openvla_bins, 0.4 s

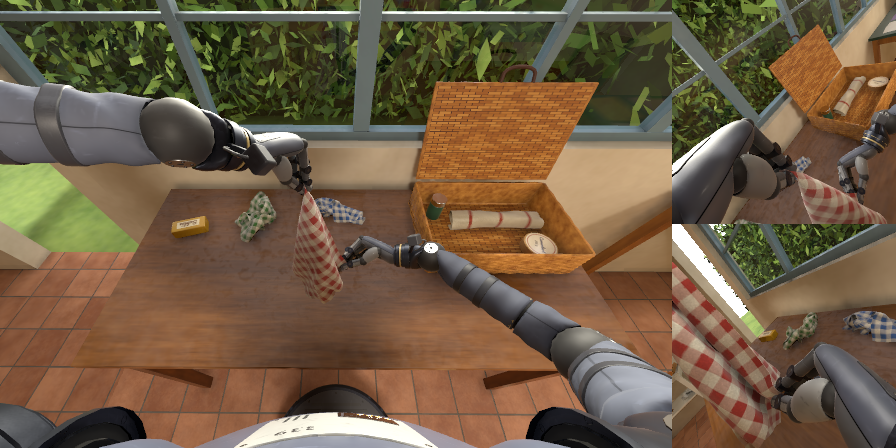R 21 105 681, -84 54 3, -43 -70 57, 0, tips 16 40 125, 22 52 126, 5 49 126, -12 47 121, -27 49 109. L -59 -71 472, 25 54 80, -54 77 -34, 0, tips 13 -40 125, 21 -50 125, 4 -47 125, -12 -47 122, -27 -49 109. Base. Head 0 52. Camera 798, 0 -62 -79

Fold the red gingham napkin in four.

137 135 117 131 147 121 0 128 128 128 128 128 128 128 128 128 128 128 128 128 128 128 132 118 140 133 130 142 1 128 128 128 128 128 128 128 128 128 128 128 128 128 128 128 128 128 128 128 128
